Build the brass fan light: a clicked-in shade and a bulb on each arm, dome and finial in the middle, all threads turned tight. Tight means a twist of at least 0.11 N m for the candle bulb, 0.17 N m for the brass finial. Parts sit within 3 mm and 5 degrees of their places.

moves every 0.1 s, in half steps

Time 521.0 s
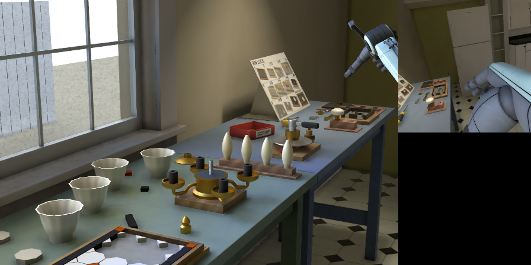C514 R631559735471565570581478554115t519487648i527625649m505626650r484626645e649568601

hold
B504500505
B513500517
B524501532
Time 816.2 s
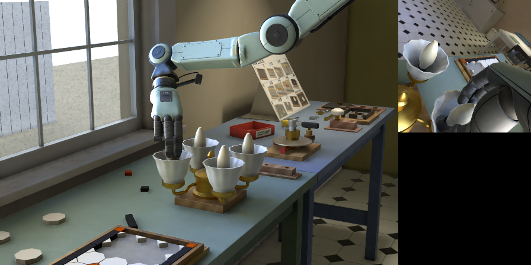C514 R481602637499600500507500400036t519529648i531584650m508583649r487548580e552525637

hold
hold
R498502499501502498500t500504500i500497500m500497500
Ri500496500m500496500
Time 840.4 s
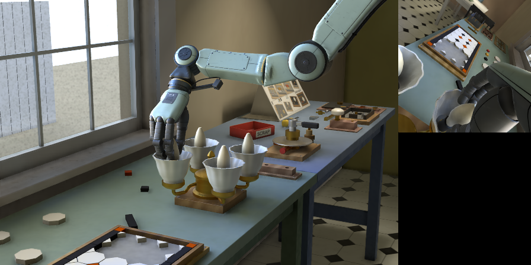C514 R481603637499600500460500408037t519529649i531584650m508584650r487549580e568540633

R500498500501438498500
R500498500501446498500
R500500500501450498500
R500498500500468500500
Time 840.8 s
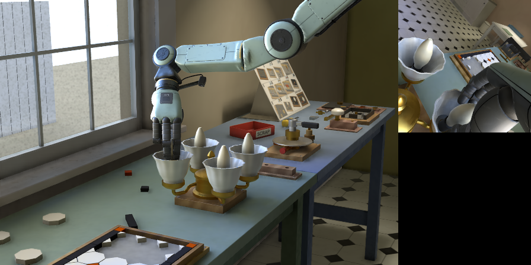C514 R481603637499600500503500400037t519529649i531584650m508584650r487549580e553527637

hold
hold
hold
hold
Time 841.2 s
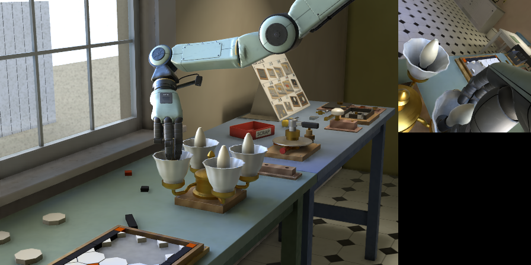C514 R481603637499600500507500400037t519529649i531584650m508584650r487549580e552525637

Rt500503500i500496500m500497500
R500502500500502500500t500505500i500494500m500496500
R500500500t500505500i500494500m500496500
R500500500500504500500t500505500i500494500m500496500
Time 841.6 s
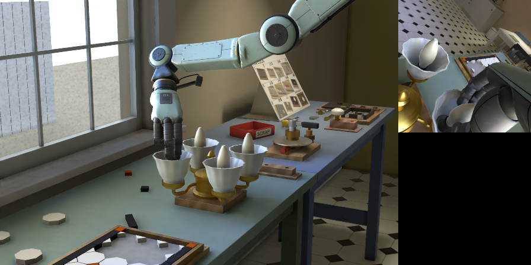C514 R481603637499600500507500400029t519532649i531580650m508580650r487549580e552525637

R500500500500510500500t500499500i500499500m500496501
R500500500500518500500t500501499i500497499m500499500
R500500500500534500500t502519495i499489497m500493497r500500498
R500500500500550500500t504535488i497482494m500486493r500500496
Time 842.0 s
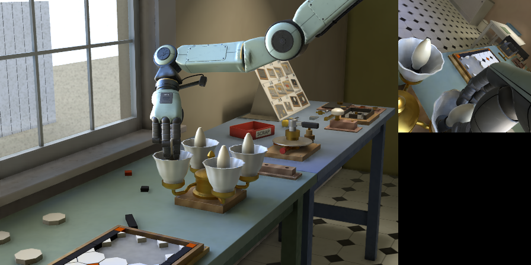C514 R481603637500600500491500400025t519533648i531577650m508578650r487549579e557531636

R502500501500558500500t505540484i497479493m499483492
R503500499500566500500t506541483i496478492m499482492r500500496
R501500498500572500500t506538485i497479493m499483493r500500497
R501500498499576502500t506535486i497481493m500484493r500500497
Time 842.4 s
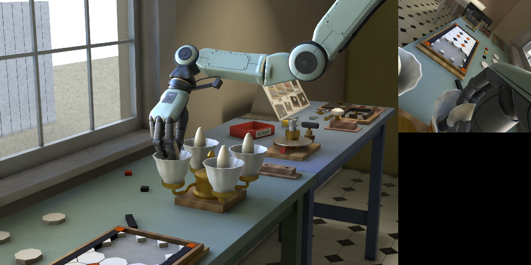C514 R481603637500600500445500417023t518535648i531577650m507577649r487549574e572544632

R501502498499576502500t506532488i497482494m500486494r500501497
R501502498502574501500t505527491i497485495m500489495r500501497
R501502498503572499500t505524493i497486496m500490496r500501497
R499502497500568500500t505521493i497487496m500491496r500501497
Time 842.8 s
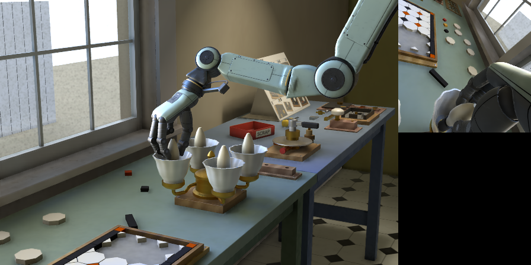C514 R481603637500600500409500459023t518535648i532577650m508578649r487550570e587552624

R499502497500564500500t504520494i497487496
R499502497502562501500i498488496m500492497r500501498
R499502497502560501500t505524493i498486496m500490496r499501499
R499500497500558500500t505527491i497485495m500489495
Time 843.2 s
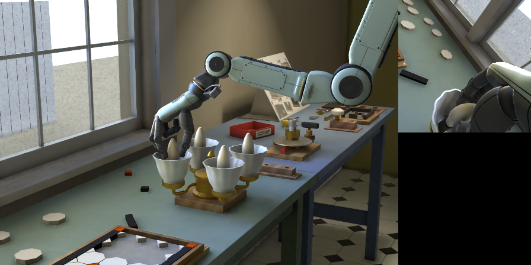C514 R481603637499600500400499506024t519535648i532577650m508578649r486551568e594556618

R499500497501556498500r500501500
R499502497501556498500
R499500497503558499500i498484495
R499500497503560499500
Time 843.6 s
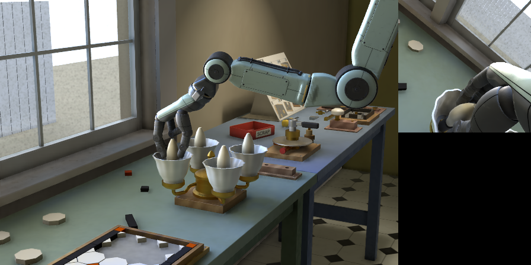C514 R481603637499600500412500548024t519535648i531577650m508578649r486552567e595556614

R499502497500562500500
R499502497500564500500
R498500499501568498500
R497502498499572497500
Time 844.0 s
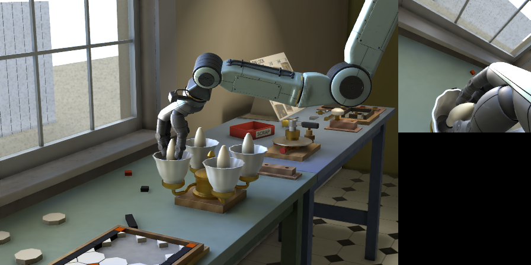C514 R481603637499600500445500584023t519535648i532577650m508578649r486552567e588554611

R497502498499574497500
R497500498499578497500
R497500498499580497500
R498500499502574497500t507527491m499488495
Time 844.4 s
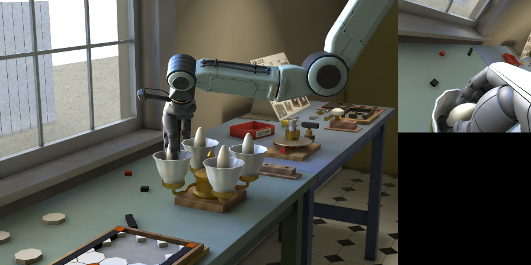C514 R481603637498600499500501600023t517535648i532577650m508578649r486552567e572546608

R498500499501568496500
R498500499499562497500
R500500500498558499500t511526491i496485495
R503500499498556499500
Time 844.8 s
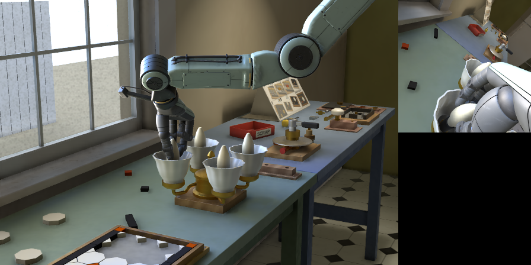C514 R480603637499600500546500589022t513536648i532575650m507579649r486552567e556535608

R503500499499552497500t515525492i496487496m500486495
R504500498499536497500
Rt518525492
Rt515524493
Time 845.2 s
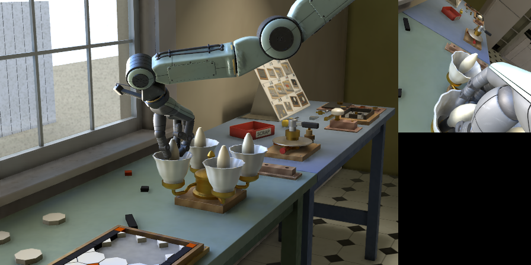C514 R480603637499600501567500574022t515536648i532575650m508579650r486552567e547526610

Rt515523493i496487496m499487495
Rt512518495i497490497m500490496
R504502498498500499500t504507499i499496499m500496499
Rt499500500i501500500m501500500
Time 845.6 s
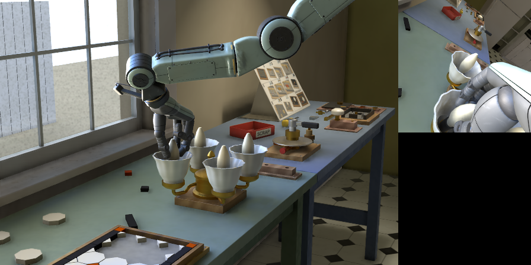C514 R480603637500600500566500575023t516535648i532576650m508579650r486552567e547526610

R504502498500498500500t499500500m500501500
Rt499500500i499501500m500501500
R501502498500496500500t499500500m500501500
R500498500498494499500t500498500i499502500m500503500
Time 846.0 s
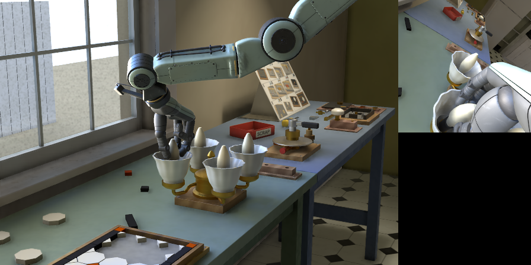C514 R481603637499600500565500576027t515533648i532578651m508581650r486552567e548527610

R500480500498486499500t501494499i499507499m500506500r500499503
R500460500500478500500t503490500i499512499m500509500r500499506
R501448498502472501500t503490500i499511499m500509500r500499506
R501444498500468500500i499506500m500505500r500499506
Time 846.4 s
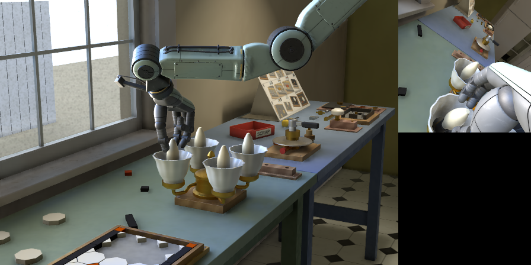C514 R481596637499600500553500585047t518524648i531590650m508590650r487551573e554533609

R503446499500466500500i500501500m500501500r500498505
R502452501500466500500m500499500r500498505
R504454501501466498500t501500500
R509454501503466499500
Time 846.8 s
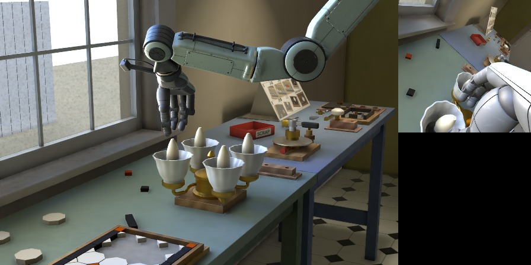C514 R481585636500600499530501595050t519521648i531591650m508591650r487548579e561539608

R515458503502468501500
R519462503500468500500
R515476503500476500500
R506492502
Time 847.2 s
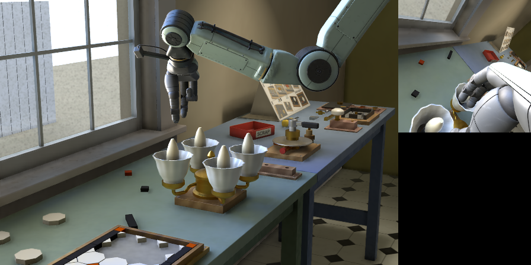C514 R484577637500600500509500600050t519522648i531591650m508591650r487548580e569544608

hold
hold
R500500500
hold
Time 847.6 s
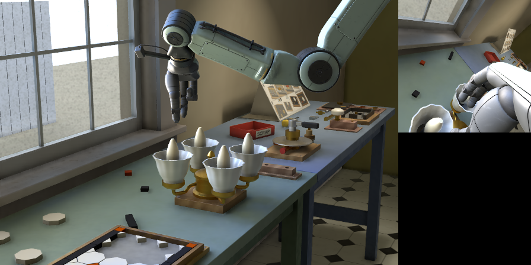C514 R485577637500600500508500600050t519522648i531591650m508591650r487548580e569545608

hold
hold
hold
hold
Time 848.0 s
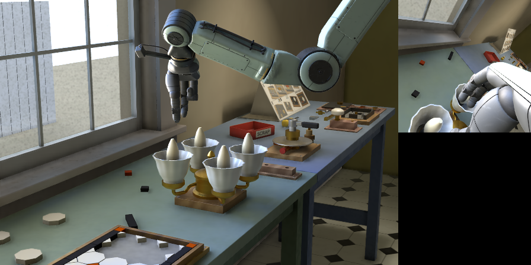C514 R485577637499600500508500600050t519522648i531591650m508591650r487548580e569545608

hold
hold
hold
hold
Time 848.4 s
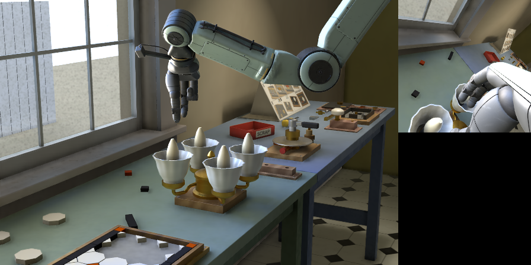C514 R485577637499600500508500600050t519522648i531591650m508591650r487548580e569545608

hold
hold
hold
hold
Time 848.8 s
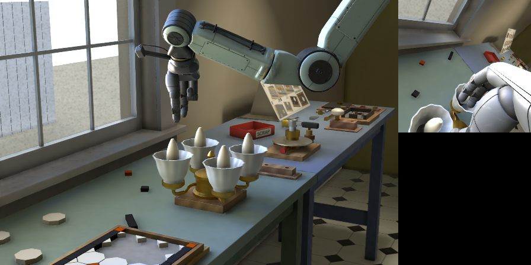C514 R485577637499600500508500600050t519522648i531591650m508591650r487548580e569545608

done
